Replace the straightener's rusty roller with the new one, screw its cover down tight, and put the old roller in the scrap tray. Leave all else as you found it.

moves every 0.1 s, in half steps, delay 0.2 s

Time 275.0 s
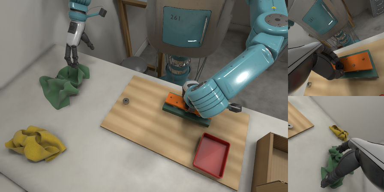C556 R436613383500600500456500410096t515488623i521606624m504606625e417565473 L538625329500600500506500400023t515473625i521435626m504436626e588572351

L500502500500424500500t502485496i499508497m500503498e589498484
L500500500500398500500t502485496i499509497m500504499
L500498500500388502500
L500500500500386502500e619484508
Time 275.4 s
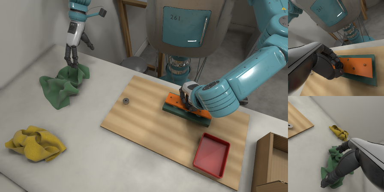C556 R436613383500600500456500410096t515488623i521606624m504606625e417565473 L538626329501600499546499411021t515471624i521435625m504436624e604572348

L500500500500386502500
L500498500500394502500i499510497e576448516
L498498500500412502500
L498500499500426502500
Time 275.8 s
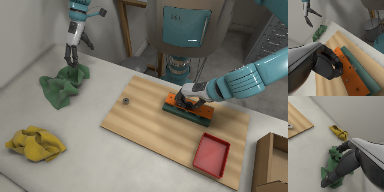C556 R436613383500600500456500410096t515488623i521606624m504606625e417565473 L538626329501600499596499474020t514471624i521435625m504436624e625565350

L498500499500432502500e505438511
L500500500500434502500
L500500500500436500500e493474504
L500500500500436500500
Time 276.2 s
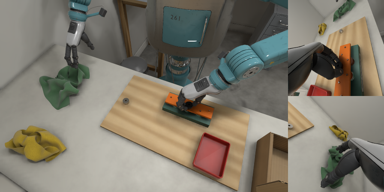C556 R436613383500600500456500410096t515488623i521606624m504606625e417565473 L538626329500600500596500528020t514471624i521435625m504436624e627553353

L500500498500430500500
L500500498500414500500
L500500498500400500500
L500500498499392502500e421496489
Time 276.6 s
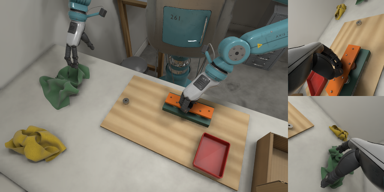C556 R436613383500600500456500410096t515488623i521606624m504606625e417565473 L538626330501600500571499570020t514471624i521435625m504436624e623553352

L500500498498388500500
L500498498500386500500
L500500498500386500500e400510502
L501500498500386498500
